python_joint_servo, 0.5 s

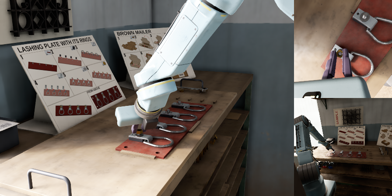R joints -36 46 -28 105 -53 26 -79, 626 61 874, 42 -47 -78, -73 -68 2, 16. Torso joints 493. Base. Camera 256 816 1187, 41 -87 -26, -91 -42 -2
arm.servo_j([-0.636, 0.803, -0.481, 1.833, -0.918, 0.457, -1.381])
arm.gripper.move(0.016)
torso.move(0.493)
base.move(0.000, 0.000, 0.000)

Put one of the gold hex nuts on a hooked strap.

arm.servo_j([-0.602, 0.921, -0.455, 1.537, -0.687, 1.046, -1.422])
arm.gripper.move(0.000)
